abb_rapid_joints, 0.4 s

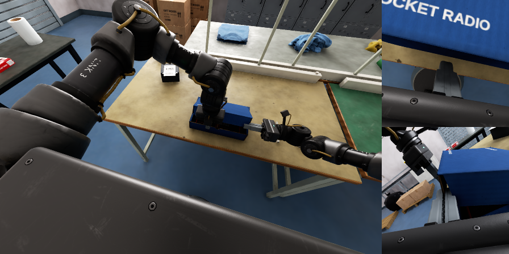R joints 67 41 -114 82 24 50 -89, 526 -118 111, -3 100 -3, 93 2 -36, 2. L joints 99 4 -116 100 -64 0 6, 491 48 87, 9 0 -100, 1 -100 0, 0. Torso joints 718. Base. Head 17 56. Camera 118 20 622, 54 16 -83, 29 -96 0
T_ROB_R: MoveAbsJ [67.4,41.4,-114.0,82.0,24.0,49.7,-89.4], vmax, fine, tool0;
T_ROB_R: g_MoveTo 2.0;
T_ROB_L: MoveAbsJ [99.3,3.9,-115.9,100.2,-64.2,-0.1,6.0], vmax, fine, tool0;
T_ROB_L: g_MoveTo 0.0;
Set_torso [718.3];
Set_base [0.0,0.0,0.0];
Set_head [16.7,56.0];

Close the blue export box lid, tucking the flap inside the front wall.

T_ROB_R: MoveAbsJ [67.4,41.3,-114.1,81.9,24.1,49.7,-89.7], vmax, fine, tool0;
T_ROB_R: g_MoveTo 0.0;
T_ROB_L: MoveAbsJ [97.1,3.2,-117.0,91.9,-63.1,5.0,-1.1], vmax, fine, tool0;
T_ROB_L: g_MoveTo 0.2;
Set_base [0.1,0.0,0.0];
